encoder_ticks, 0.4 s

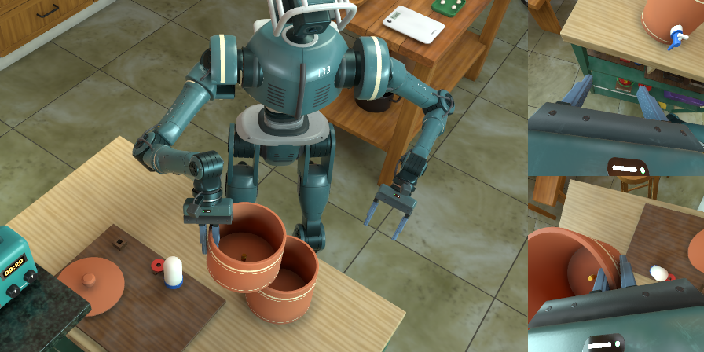R joints 66 37 -37 91 -128 101 40, 598 -260 291, 48 4 -88, -13 -98 -12, 15. L joints -18 54 -2 129 -125 47 -7, 400 242 83, 59 -45 -67, -60 -80 1, 80. Torso joints 475. Base. Camera 1485 -303 1571, -65 11 -75, 8 99 8
2800,2464,1632,3086,587,3200,2506,15,1841,2664,2023,3510,627,2578,1967,80,475,0,0,2048

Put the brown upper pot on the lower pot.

2798,2363,1614,3125,580,3210,2553,1,1836,2665,2027,3514,626,2576,1967,80,475,0,0,2048
